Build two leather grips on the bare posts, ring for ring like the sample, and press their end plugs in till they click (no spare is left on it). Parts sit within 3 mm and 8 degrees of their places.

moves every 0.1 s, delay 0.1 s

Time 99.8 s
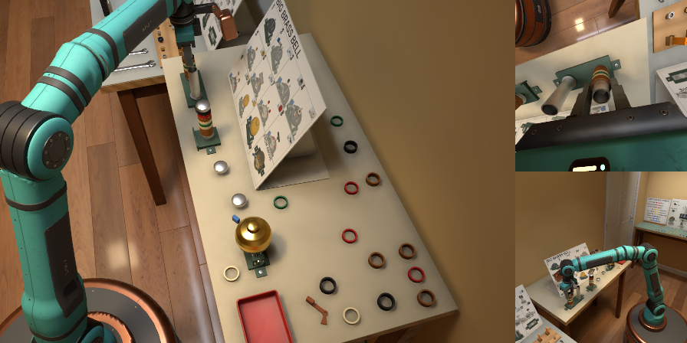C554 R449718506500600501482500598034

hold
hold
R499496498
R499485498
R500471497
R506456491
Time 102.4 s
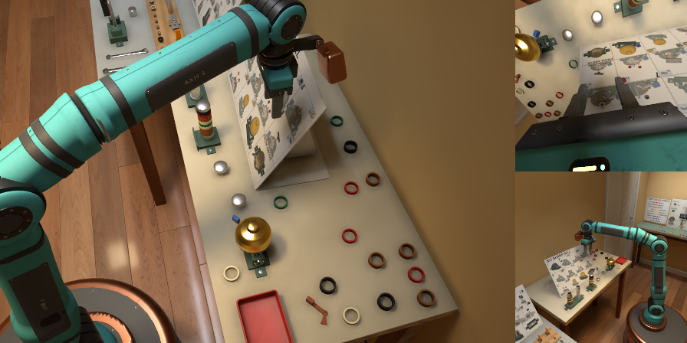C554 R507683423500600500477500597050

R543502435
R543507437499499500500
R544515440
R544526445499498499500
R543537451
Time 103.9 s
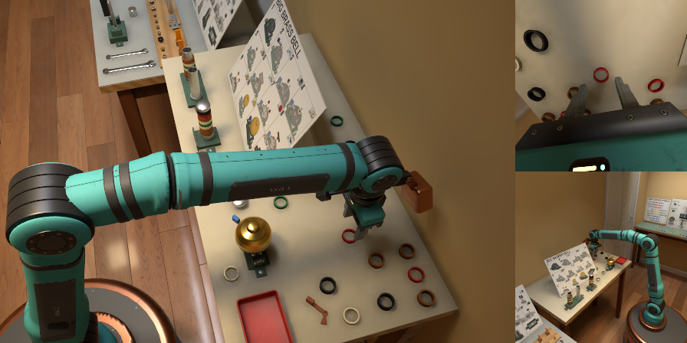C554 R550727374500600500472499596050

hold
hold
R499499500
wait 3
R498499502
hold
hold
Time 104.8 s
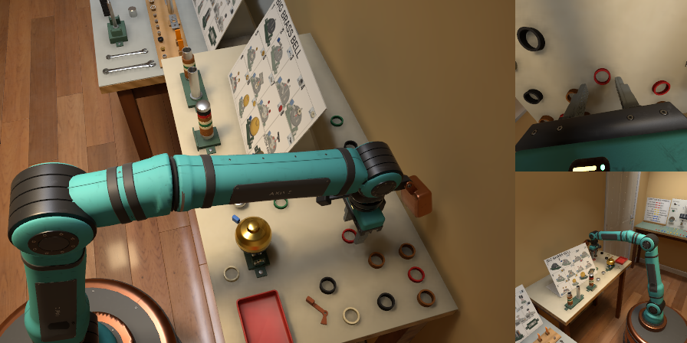C554 R551729374500600500472500596050

hold
hold
R498507501
R498516501
R498523501
R499523500
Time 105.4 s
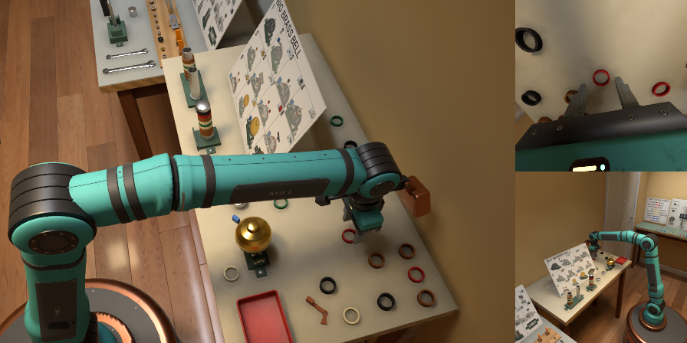C554 R550731375500600500472500596050

R499515500
R499508500
hold
R498499500500500500460
R498498500500500500460
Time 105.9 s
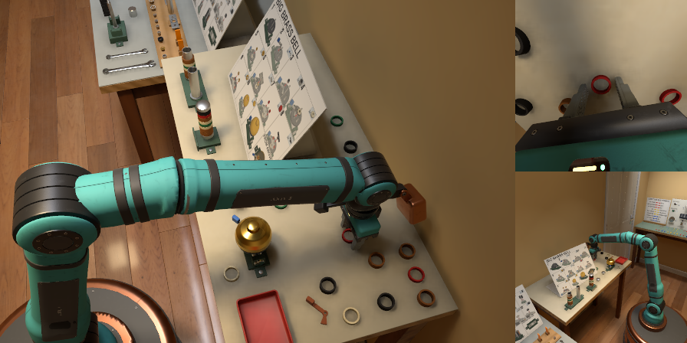C554 R550738375500600500472500596050

R499498500500500500460
R499499500500500500490
R499497501500500500490
R496486502500500500490
R493471505
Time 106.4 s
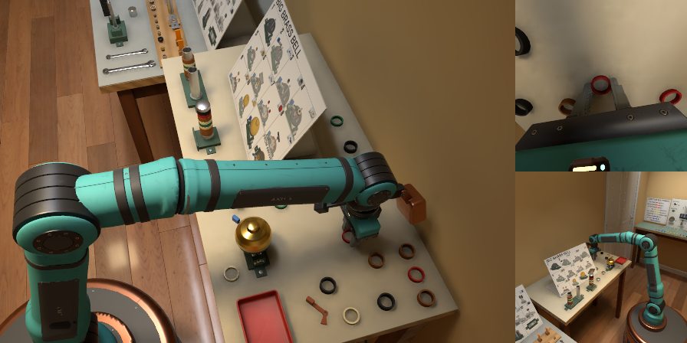C554 R550738375500600500472500596034

R486453510
R479442515
R473434520500501500500
R468432522
R467433524
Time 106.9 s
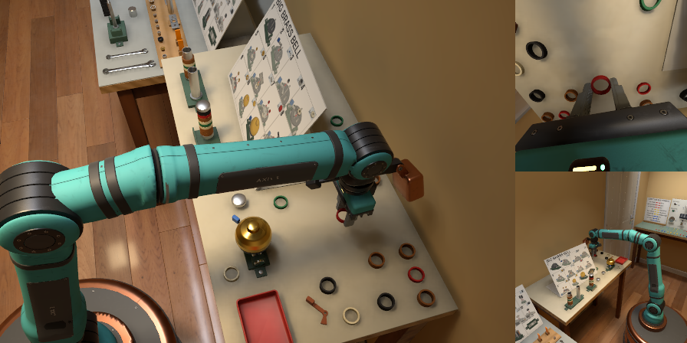C554 R544719380500600500473500596034

R466433525500501500500
R466435527
R465436529500501500500
R462443535500501500500
R459452542
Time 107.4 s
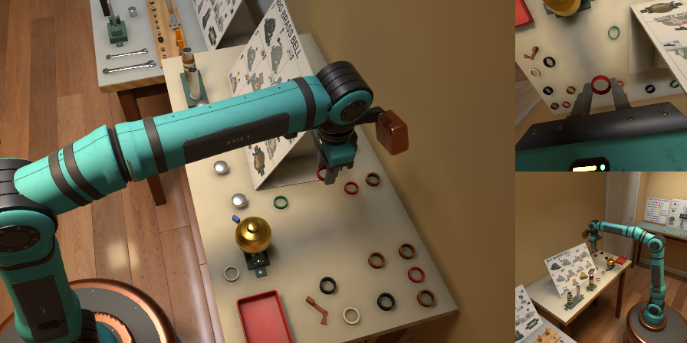C554 R531693390500600500474500597034

R456465551500501501500
R456477557501502501500
R456488562
R456494564
R456497565500501500500
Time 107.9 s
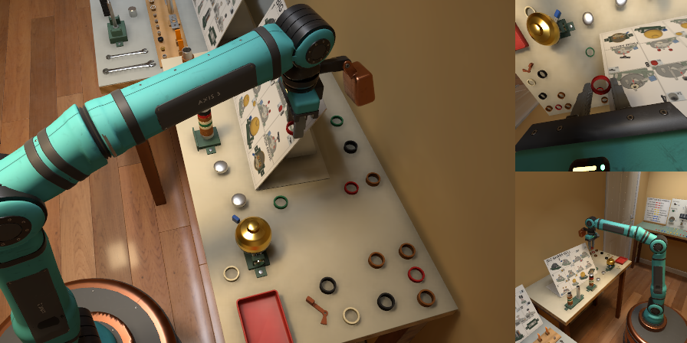C554 R515682411500600500476500597034

R456499565
R456500565500502500500
R456500565
R456500564
R457500564501501501500
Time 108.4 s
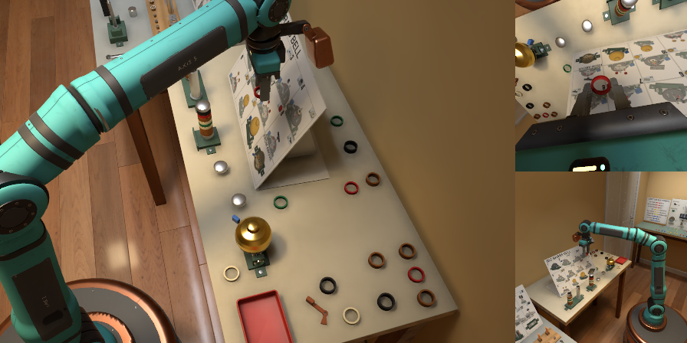C554 R498681437501600499478501597034

R457503564
R456505564501502500500
R455510563
R454514561
R454518559501501501500
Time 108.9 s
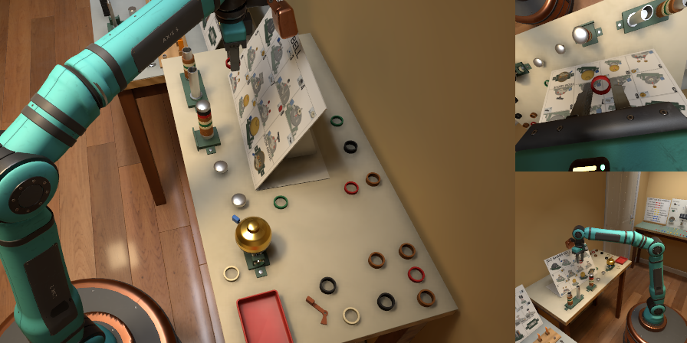C554 R482683463501600499480501598034

R454521558501501501500
R455524557
R455525557501501500500
R455526556
R455527555501501500500
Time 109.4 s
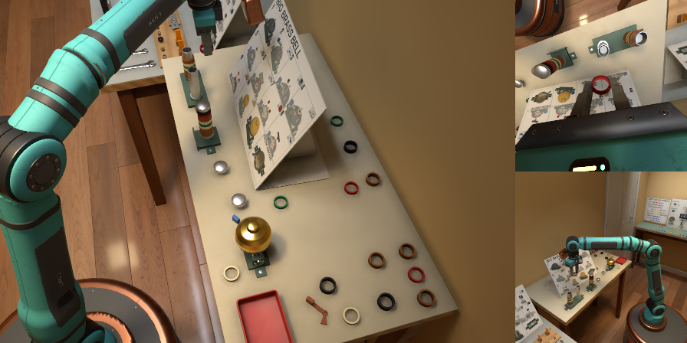C554 R464692486501600500481500598034

R460526549
R466526541500501501500
R475524530
R483522520
R490515510
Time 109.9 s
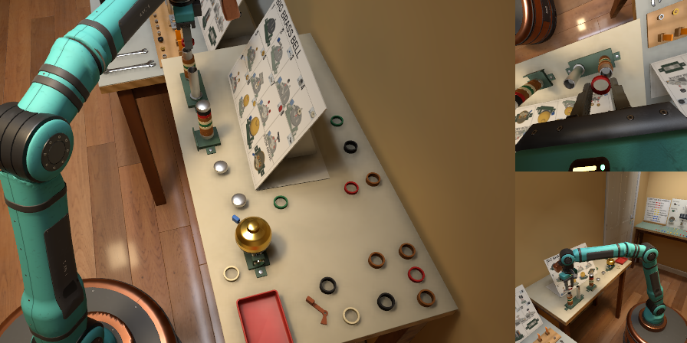C554 R450703504500600500482501598034

R495508504
hold
hold
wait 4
R500498497
R501498497
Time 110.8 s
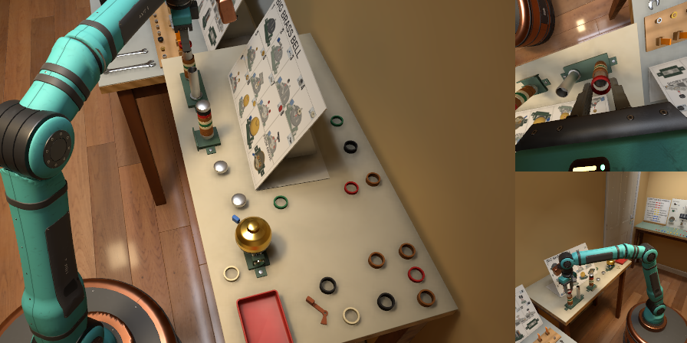C554 R448706506500600500482500598034

hold
hold
hold
R500504499
R500509499
R499514499
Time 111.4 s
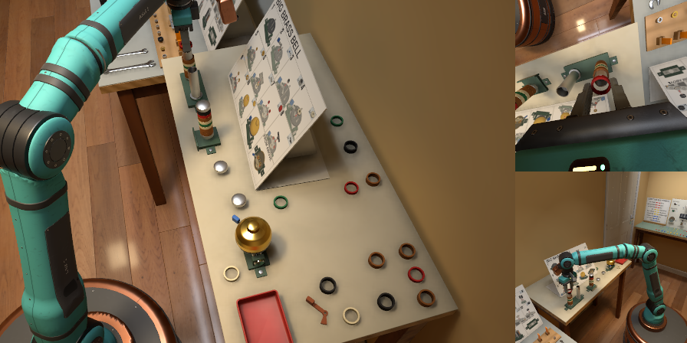C554 R449706506500600500482500598034

R499516498
R499518498
R500518498
R500513499
hold
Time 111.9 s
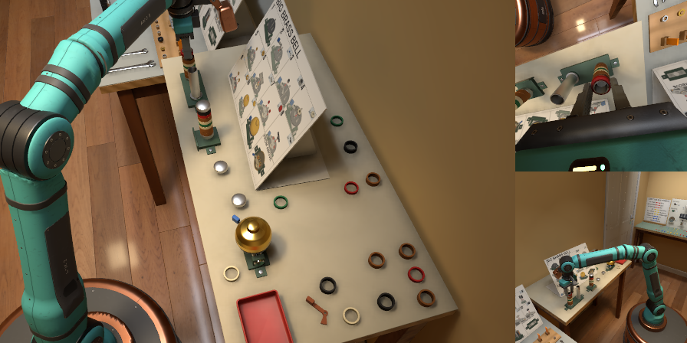C554 R449713506500600500482500598034

R500502499
hold
hold
hold
R500499498500500500517
hold
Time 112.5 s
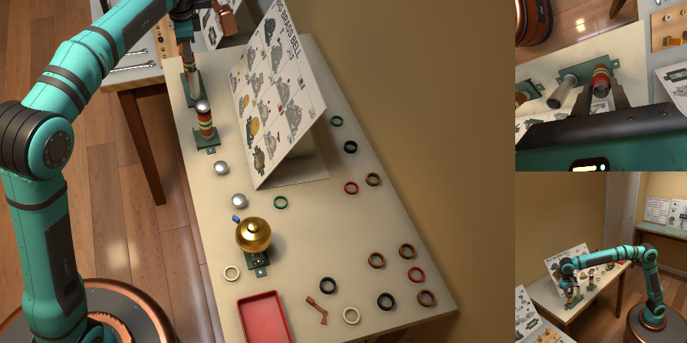C554 R449715506500600500482500598034

hold
R499498499
R499491499
R499478499
R503464492501499500500
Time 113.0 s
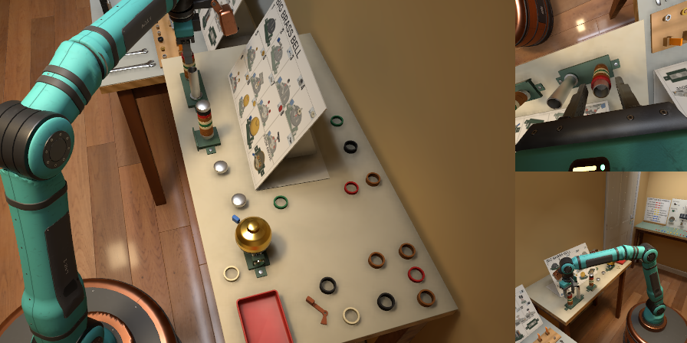C554 R449714506500600500482500598051

R510455481501497500500
R517458465500495500500
R524467449500493500500
R528479437500492500500
R529488431500491500500
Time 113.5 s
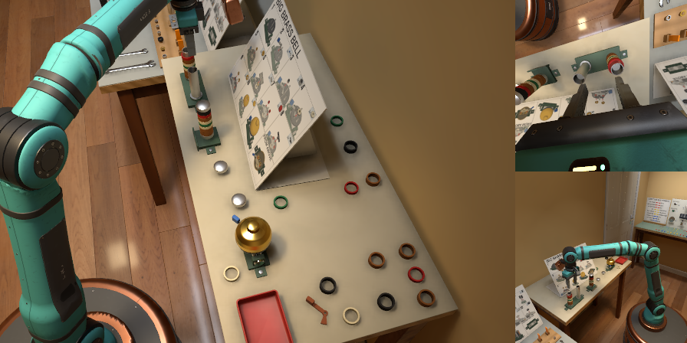C554 R454700495500600500476500597051

R529493428500490500500
R528497428500490499500
R528498427500490499500
R527498427500489499500
R527498427500489500500
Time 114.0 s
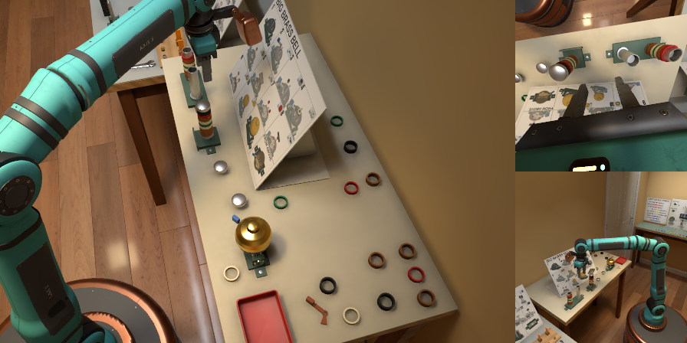C554 R465698467500600501464499593051

R528499427499489500500
R528499427499489500500
R528499427499489499500
R527499427500488499500
R528499427500488499500
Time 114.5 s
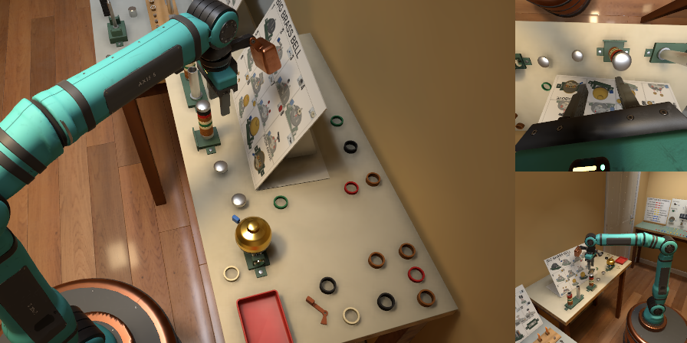C554 R476698439499600501450499586051

R528499427500488499500
R528499427499488499500
R528498427499488499500
R528499427499488500500
R529501429499488500500
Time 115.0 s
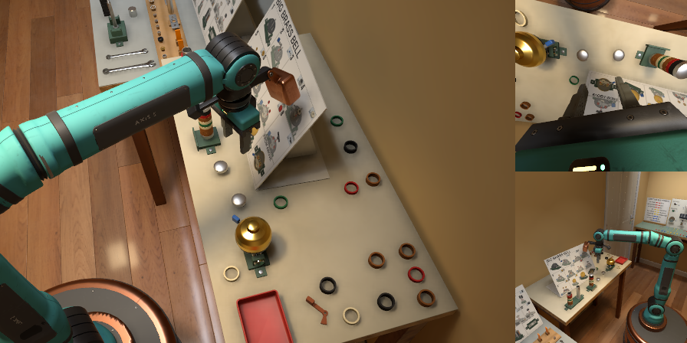C554 R486698410500600501436499577051

R532504430499488500500
R535508432499489499500
R539512435500489499500
R542516438500489499500
R546521442499489499500
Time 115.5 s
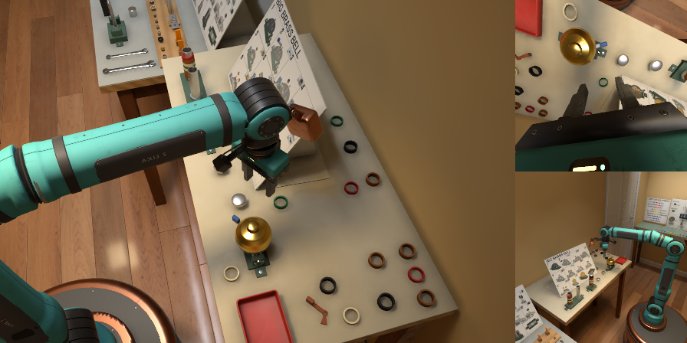C554 R498701386500600501426499567051

R548524445499489499500
R550526447499489499500
R550527447499490500500
R550528448499490500500
R549530449499491500500
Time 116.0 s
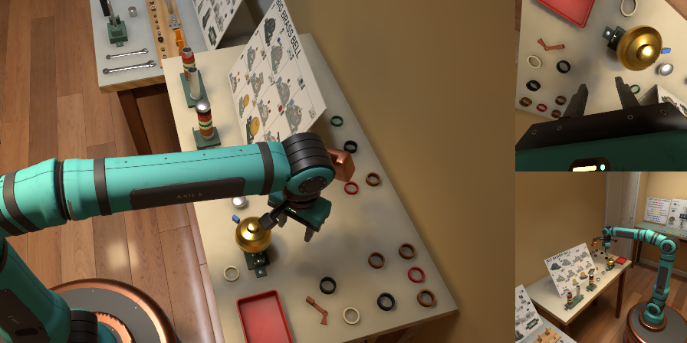C554 R518711361500600501416499554051

R546534452499491499500
R538536460499493499500
R527536472499494499500
R515529484
R507517493
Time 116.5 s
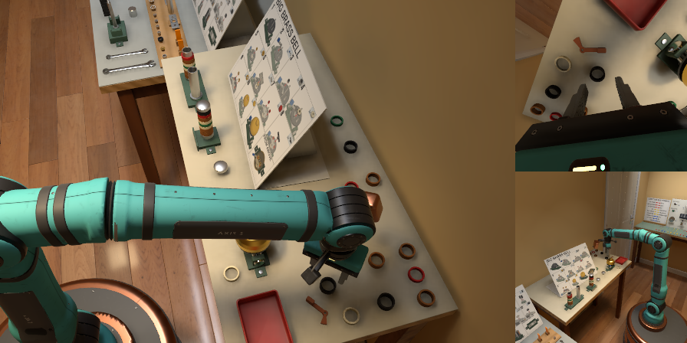C554 R534725345500600500410499545051

hold
hold
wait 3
R498499501
R498499502
hold
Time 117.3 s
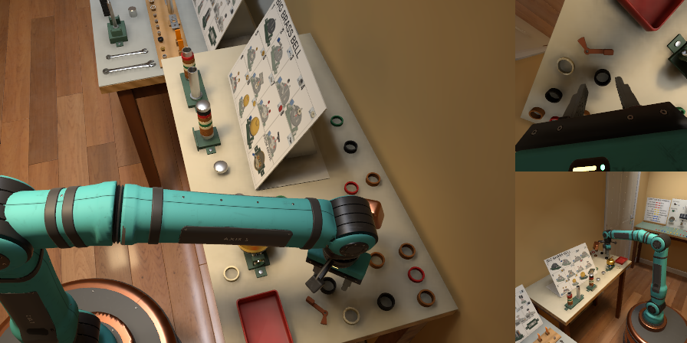C554 R535728344500600500410500544051

hold
hold
hold
R499509501
R498519501
R498527501
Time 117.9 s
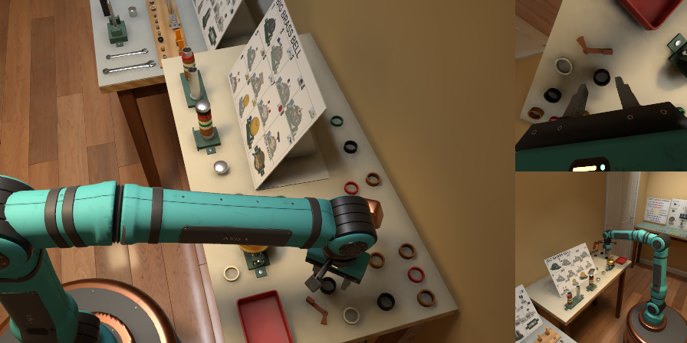C554 R535729344500600500410500544051

R499526501
R499518500
hold
hold
R499499500500500500460
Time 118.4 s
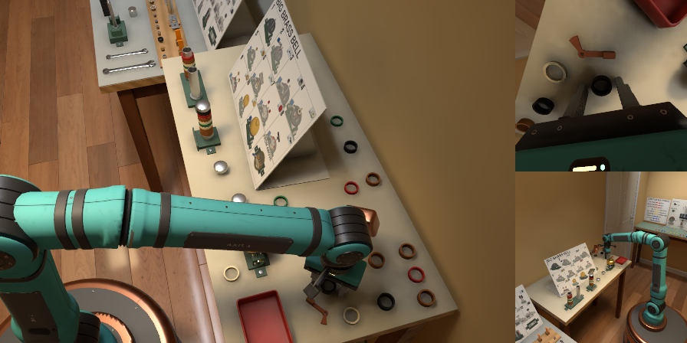C554 R535738344500600500410500544051

R499499500500500500460
R499499501500500500460
R499499501500500500490
R498497501500500500490
R495487504500501500490
R489475509500502500500
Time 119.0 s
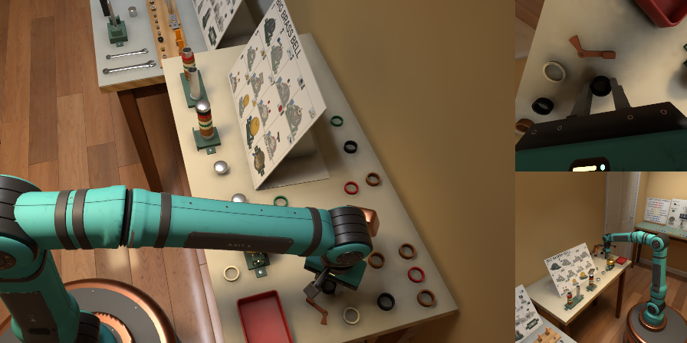C554 R535738345500600500410500544033

R479462520500504499500
R469456531500506499500
R461454539500508500500
R456456544501509500500
R454458546501509501500
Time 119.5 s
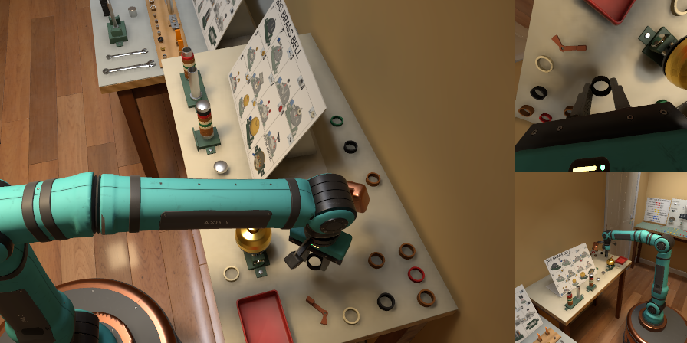C554 R525723354500600500413501550033

R453459547501510500500
R453459547500510501500
R454459547500510500500
R454461549501510501500
R455464552501511500500
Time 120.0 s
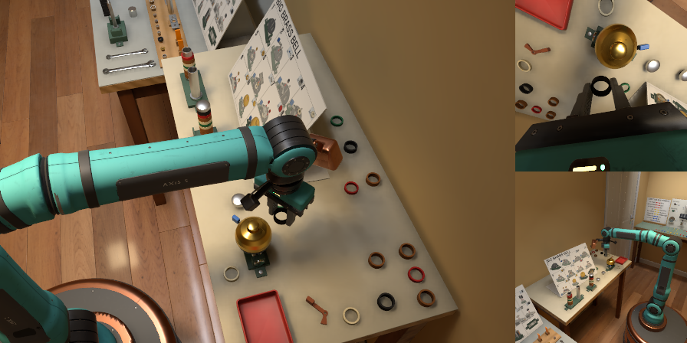C554 R508707373500600499421501561033

R457470556501511500500
R460476560501512500500
R463483564501511501500
R466489568501512501500
R468494570501512501500
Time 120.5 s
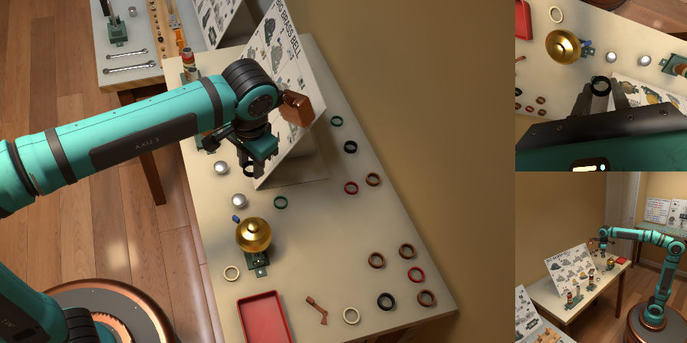C554 R492697396501600500431500572033

R470498571500512501500
R471499571501512500500
R471500572501511500500
R471499572501511500500
R471499572501511500500
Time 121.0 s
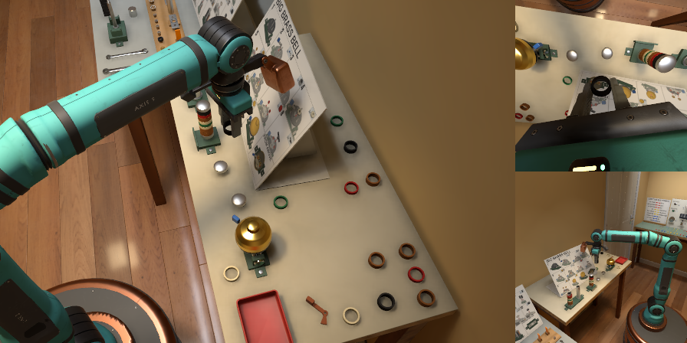C554 R481696424501600500444500583033

R471500572501512501500
R471499572501512501500
R471500572500511501500
R471500572500511500500
R471500572501511500500
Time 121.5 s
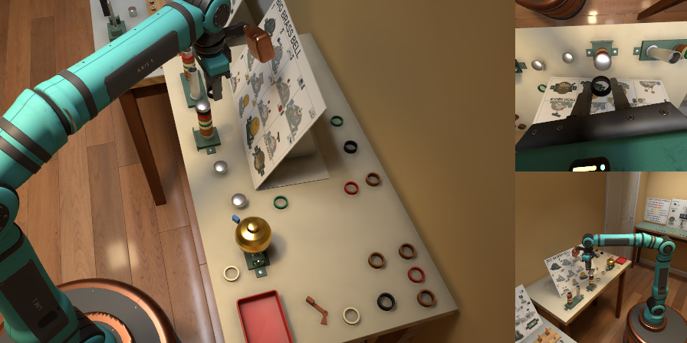C554 R470696453500600500457500590033

R471500571501511500500
R472499571501510501500
R472500571501509501500
R471502570501509501500
R470505568501509500500
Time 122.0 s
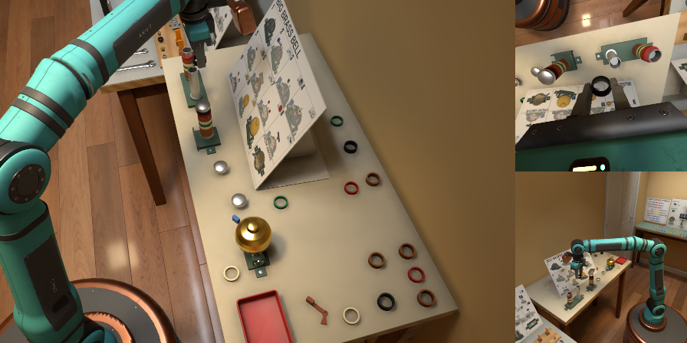C554 R460696481500600500470500596033

R471511563500508500500
R473517555500508500500
R479522540
R486522525501504501500
R493516511
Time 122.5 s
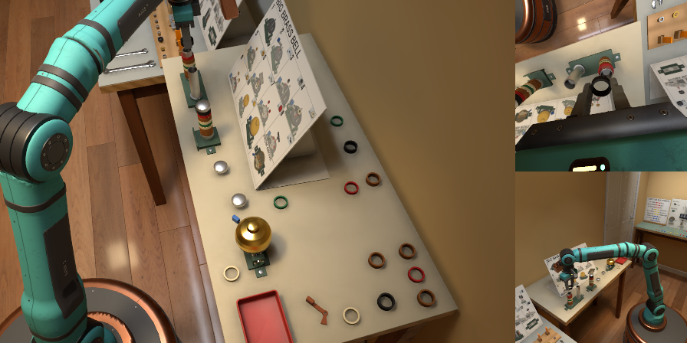C554 R450702504500600499480501598033

R497509504501502500500
hold
R499500499
hold
hold
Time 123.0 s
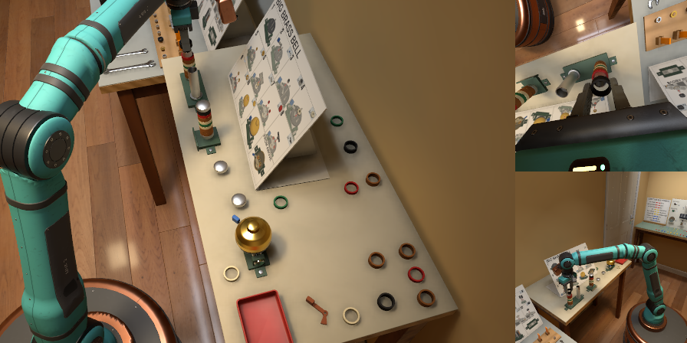C554 R448706506500600500482500598033

hold
hold
R500498497
R501498497
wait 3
R499503499
R499508498
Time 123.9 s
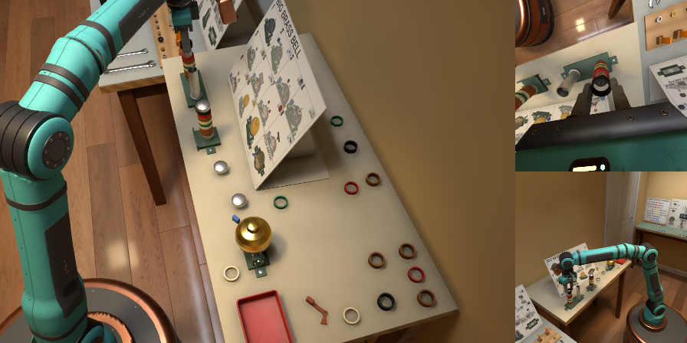C554 R449706506500600500482500598033

R499511498
R499512498
R499512499
R499512499
R500509499
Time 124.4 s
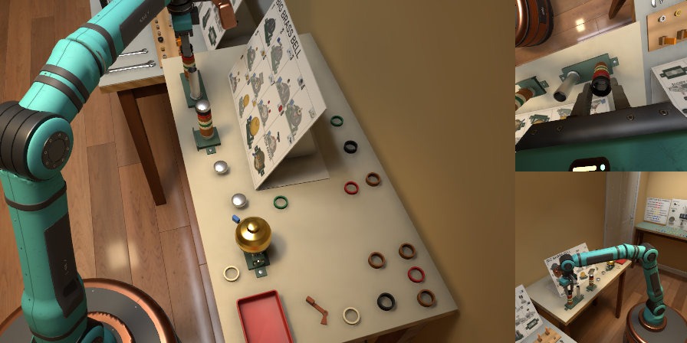C554 R449710506500600500482500598033

hold
hold
hold
hold
R499498499500500500517
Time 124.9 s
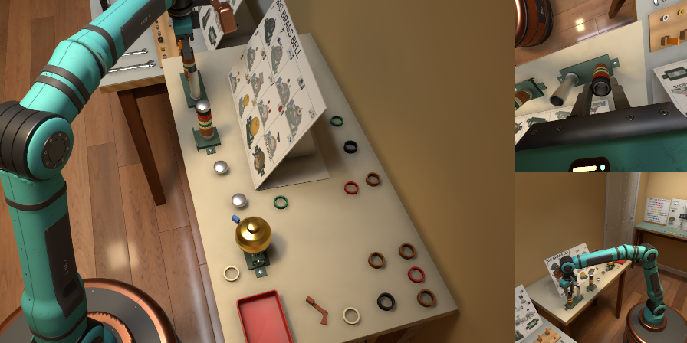C554 R449713506500600500482500598033

hold
hold
hold
R500492498
R501480496500501500500
R505470486500505500500
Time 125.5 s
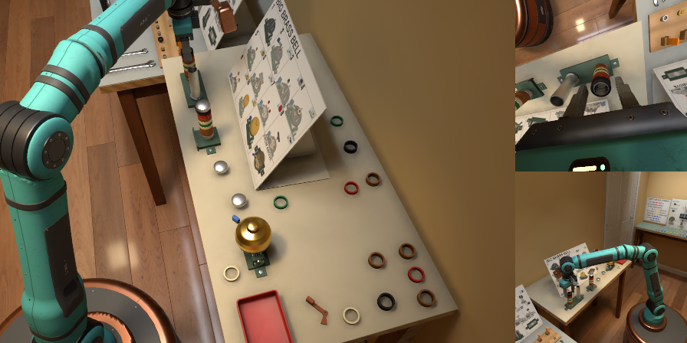C554 R448712506500600500482500598050

R513465469500510500500
R520467453500514500500
R525472440500518500500
R527478435500520500500
R528482433500522500500
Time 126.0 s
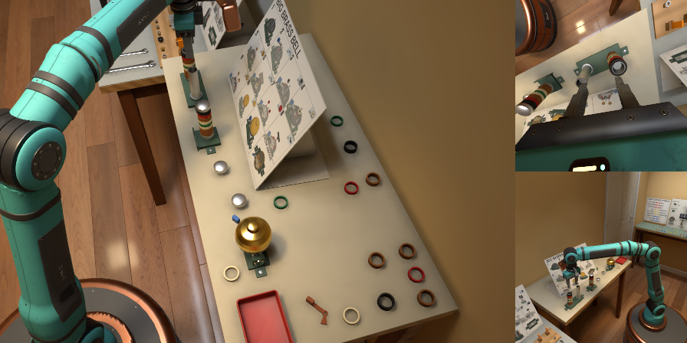C554 R453701494500600500495500600050

R529484433500523500500
R529485433500524500500
R530486432500524500500
R532487433500524500500
R534489434499524500500
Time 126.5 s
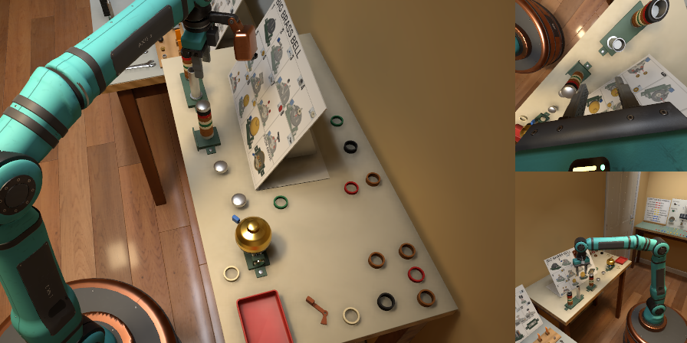C554 R464695468500600501527499596050

R537491435499524500500
R540493437499524499500
R543495438499523499500
R545498439499522499500
R546499440499521500500
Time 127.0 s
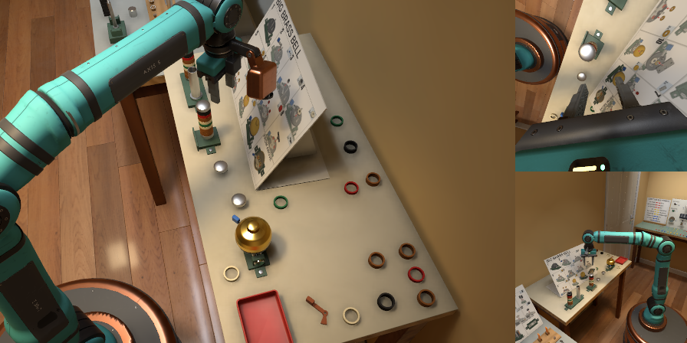C554 R479692443500600501556499583050

R546499440499519500500
R546499441499516500500
R546499441499511499500
R546499441
R547500441
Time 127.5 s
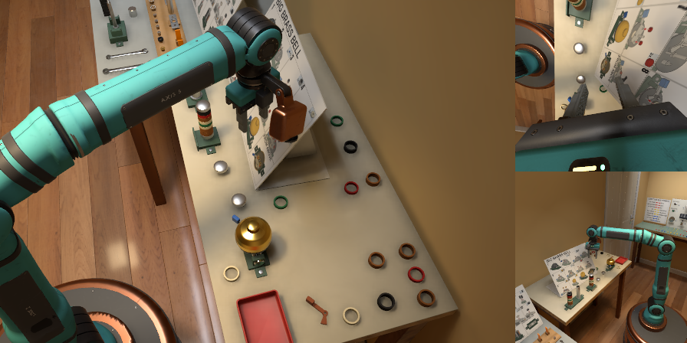C554 R497692420499600501575500566050

R548502442
R549505444
R550509446
R551515449
R552521452
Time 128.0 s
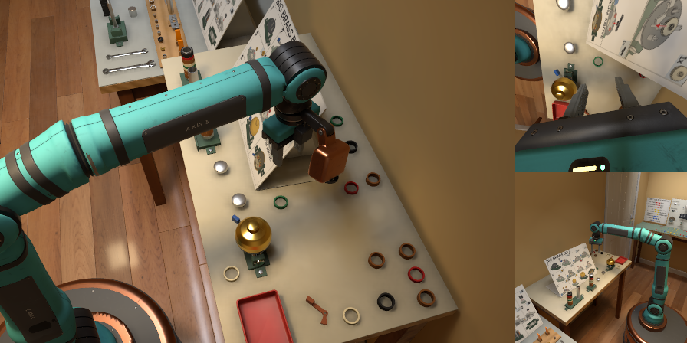C554 R515693397500600501576500564050

R553526455
R554529457
R554531459
R554532460
R553533461
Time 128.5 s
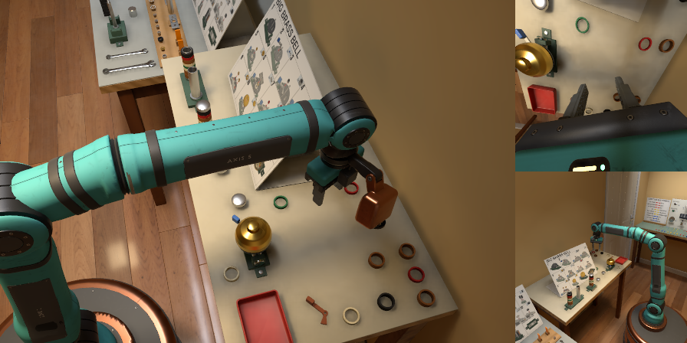C554 R536703379500600500576500565050

R553533461
R551536463
R548539465
R539540471
R527537480
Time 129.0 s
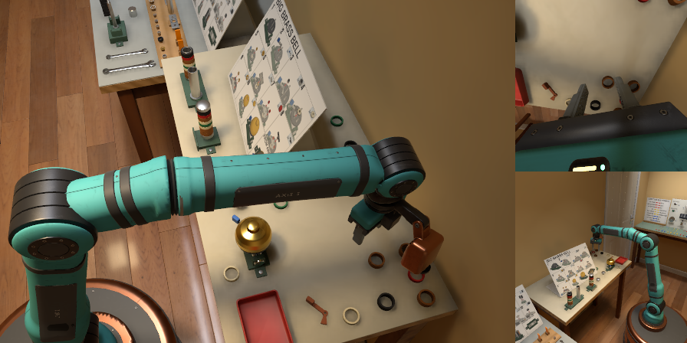C554 R556717364500600500576500565050

R515528489
R506516496
hold
hold
hold
